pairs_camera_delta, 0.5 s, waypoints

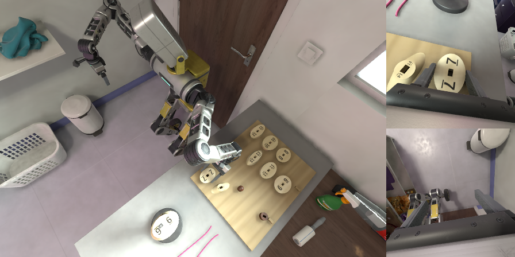R -526 -299 1080, -8 45 89, -66 -69 30, 110. L 80 251 1004, -59 71 38, -65 -70 30, 68. Base. Camera 1827, 8 -45 -89

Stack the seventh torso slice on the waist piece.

R: position x=+0 y=+0 z=+0 | L: position x=-1 y=-33 z=-84 rotation rx=+0.0 ry=-0.2 rz=+0.2 grip=-10 | base forward=+1 left=+0 turn_left=+0.0
